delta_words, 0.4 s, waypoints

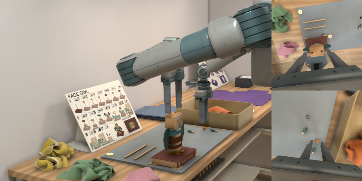R 339 615 2156, 0 100 0, 49 0 87, 36. L 146 439 1739, 1 100 0, 52 0 85, 90. Base. Camera 680, -1 20 98, 100 3 0

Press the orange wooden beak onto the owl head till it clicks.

R left 1 down 37 near 1 tipaway 0 L left 1 down 46 B500500500
